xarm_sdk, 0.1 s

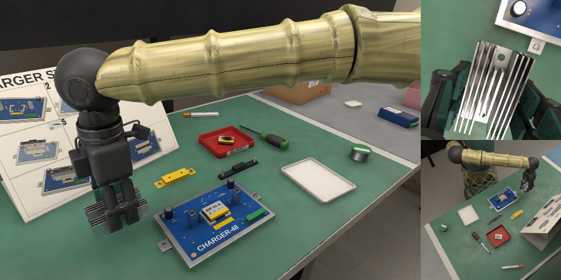R 721 177 93, 0 1 -100, -97 -24 0, 53. Base. Camera 341 163 440, 79 -34 -51, -38 -92 3
arm.set_servo_cartesian([721.4, 177.4, 92.6, -179.7, 0.4, -76.1])
arm.set_gripper_position(406)
base.move(0.0, 0.0, 0.0)

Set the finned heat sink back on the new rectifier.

arm.set_servo_cartesian([717.6, 122.3, 95.6, -180.0, 0.4, -76.1])
arm.set_gripper_position(331)
